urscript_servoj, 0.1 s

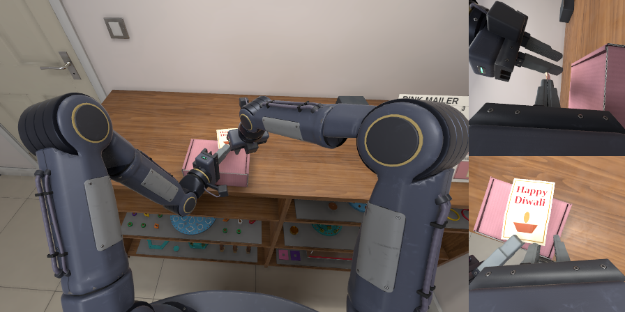R joints -25 42 2 85 -30 41 21, 566 16 147, 36 16 -92, 39 -92 -1, 25. L joints -3 44 -1 126 -25 -70 -102, 550 66 161, 88 -47 -2, -3 -1 -100, 0. Torso joints 552. Base. Camera 52 6 684, 67 5 -74, 7 -100 0
servoj([-0.4414, 0.7387, 0.0398, 1.4860, -0.5239, 0.7217, 0.3671]) # right
rq_move(198) # right
servoj([-0.0523, 0.7679, -0.0192, 2.1912, -0.4380, -1.2294, -1.7718]) # left
rq_move(255) # left
set_torso([0.552])
set_base([0.000, 0.000, 0.0000])

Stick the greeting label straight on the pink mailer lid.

servoj([-0.4034, 0.8949, 0.1073, 1.2413, -0.5116, 0.7531, 0.2163]) # right
rq_move(199) # right
servoj([0.0521, 0.8679, -0.0812, 2.1548, -0.6605, -1.3330, -1.7446]) # left
set_base([0.000, 0.000, 0.0003])
